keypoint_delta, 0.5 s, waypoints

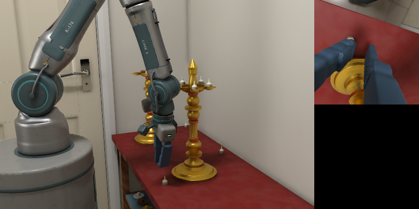R -5 439 1121, -8 97 23, -31 -24 92, 21. Base. Camera 520, -1 22 97, 100 3 0

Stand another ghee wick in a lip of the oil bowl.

R513526493498500498491501495 B500500500
